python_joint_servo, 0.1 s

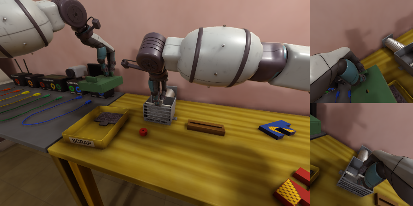R joints 140 24 -89 103 63 -94 91, 784 42 111, 7 0 -100, 97 -24 7, 8, tips 21 43 153, 30 70 155, 5 71 154. L joints 148 53 -89 89 88 -74 26, 853 293 223, 0 -1 -100, -98 21 0, 6, tips 22 -43 153, 31 -68 155, 7 -71 155. Torso joints 277. Base. Head 5 27. Camera 270 9 354, 89 8 -45, 9 -100 0
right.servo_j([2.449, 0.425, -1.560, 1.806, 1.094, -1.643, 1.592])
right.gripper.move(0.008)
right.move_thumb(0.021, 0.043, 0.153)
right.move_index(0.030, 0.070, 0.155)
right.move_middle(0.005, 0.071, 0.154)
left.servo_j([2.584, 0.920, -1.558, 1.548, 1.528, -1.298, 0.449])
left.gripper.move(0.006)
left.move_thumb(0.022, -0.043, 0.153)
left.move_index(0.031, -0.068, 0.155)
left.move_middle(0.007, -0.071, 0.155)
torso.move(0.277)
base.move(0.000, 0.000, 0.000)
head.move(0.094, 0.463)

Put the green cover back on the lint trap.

right.servo_j([2.467, 0.422, -1.540, 1.792, 1.114, -1.658, 1.572])
right.gripper.move(0.018)
right.move_thumb(0.021, 0.038, 0.153)
right.move_index(0.030, 0.077, 0.154)
right.move_middle(0.005, 0.076, 0.154)
left.servo_j([2.584, 0.920, -1.558, 1.549, 1.529, -1.300, 0.449])
left.gripper.move(0.000)
left.move_thumb(0.027, -0.068, 0.144)
left.move_index(0.029, -0.049, 0.146)
left.move_middle(0.006, -0.066, 0.153)
head.move(0.095, 0.463)
